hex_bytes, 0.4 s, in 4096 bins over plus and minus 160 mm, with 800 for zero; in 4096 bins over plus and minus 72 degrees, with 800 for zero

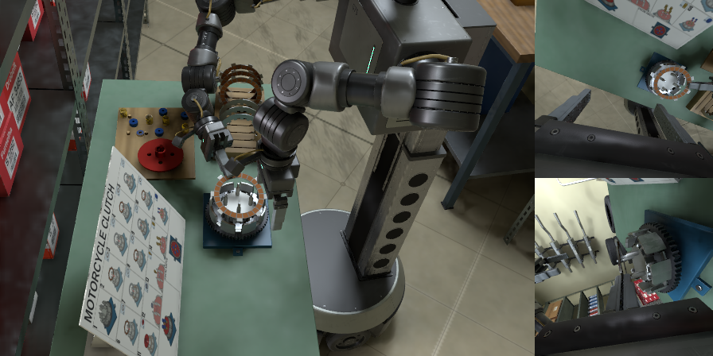R 1 1031 931, 44 26 -86, -11 97 23, 2. L 84 859 710, 0 100 0, -23 0 97, 110. Camera 1151, 7 74 67, 100 -9 0

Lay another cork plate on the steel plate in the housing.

80392F845800800800FFD800800800800800800000
